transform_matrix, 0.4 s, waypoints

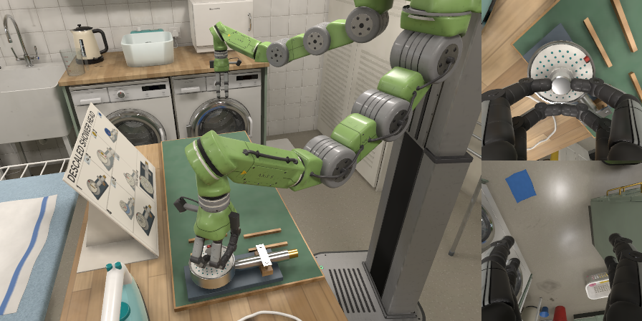R 580 -562 86, 0 0 -100, 0 100 0, 126, tips 18 -74 147, 18 74 147, -18 74 147, -18 -74 147. L 570 472 88, 0 0 -100, -44 -90 0, 20, tips 20 17 130, 18 -19 130, -18 -5 129, -18 5 129. Base. Camera 524 994 653, -1 -85 -53, -100 3 -2
right matrix: -1.000 0.000 -0.002 0.580 0.000 1.000 0.001 -0.562 0.002 0.001 -1.000 0.086; gripper: 0.126; thumb: 0.018 -0.074 0.147; index: 0.018 0.074 0.147; middle: -0.018 0.074 0.147; ring: -0.018 -0.074 0.147
left matrix: 0.899 -0.437 0.000 0.570 -0.437 -0.899 0.000 0.472 0.000 0.000 -1.000 0.088; gripper: 0.020; thumb: 0.020 0.017 0.130; index: 0.018 -0.019 0.130; middle: -0.018 -0.005 0.129; ring: -0.018 0.005 0.129
base: 0.000 0.000 0.000

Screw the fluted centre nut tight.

right matrix: -1.000 0.000 -0.001 0.580 0.000 1.000 0.002 -0.562 0.001 0.002 -1.000 0.086
left matrix: 0.818 -0.576 0.000 0.572 -0.576 -0.818 0.000 0.474 0.000 0.000 -1.000 0.088; gripper: 0.005; thumb: 0.019 0.001 0.121; index: 0.018 0.004 0.116; middle: -0.018 0.015 0.115; ring: -0.018 -0.015 0.114
